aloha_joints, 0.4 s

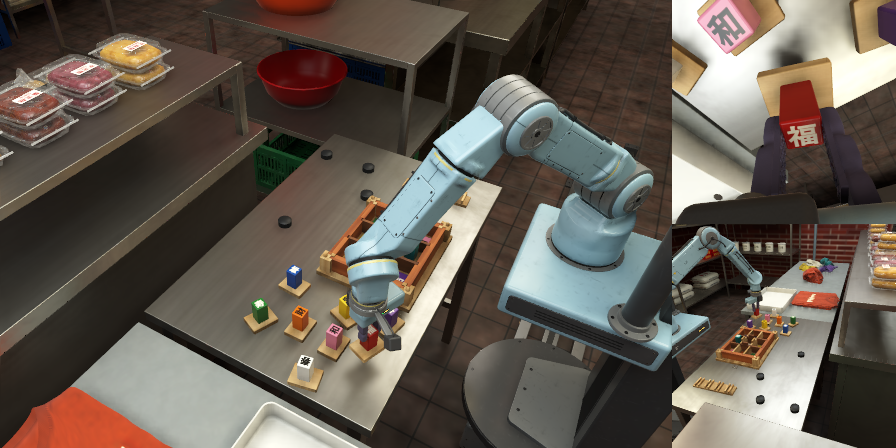R joints -57 49 -4 95 -5 42 62, 384 448 97, 0 0 -100, -39 -92 0, 25. Torso joints 503. Camera 142 1045 938, 35 -67 -66, -88 -48 3
[-0.996, 0.863, -0.077, 1.658, -0.089, 0.729, 1.075, 0.34, 0.503]

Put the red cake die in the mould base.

[-0.824, 0.758, -0.038, 1.749, -0.148, 0.738, 0.846, 0.21, 0.503]
